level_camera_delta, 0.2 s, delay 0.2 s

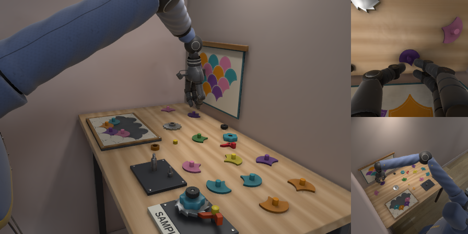R 99 335 1206, 9 99 10, -37 -6 93, 18, tips 0 -21 176, 15 20 178, -15 20 178. Base. Camera 395, 1 32 95, 100 -2 0

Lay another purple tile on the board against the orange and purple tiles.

R500510500500500500499t500501500i500500500m500500500 B500500500
